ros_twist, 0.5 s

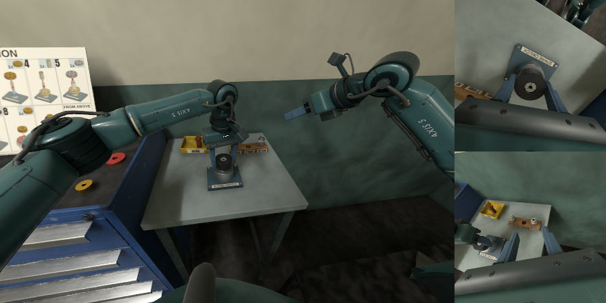R 523 -274 211, 71 32 -63, 41 -91 0, 46. L 489 -48 78, -1 0 -100, -23 97 0, 56. Base. Head -7 37. Camera 116 -11 395, 80 -10 -60, -13 -99 0

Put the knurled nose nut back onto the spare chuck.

right_twist: {linear: {x: 0.000, y: 0.000, z: 0.000}, angular: {x: 0.00, y: 0.00, z: 0.00}}
right_gripper: {position: 0.046}
left_twist: {linear: {x: 0.000, y: 0.000, z: 0.000}, angular: {x: -0.02, y: 0.00, z: -1.93}}
left_gripper: {position: 0.046}
cmd_vel: {linear: {x: 0.000, y: 0.000}, angular: {z: 0.000}}
head: {pan: 0.00, tilt: 0.00}
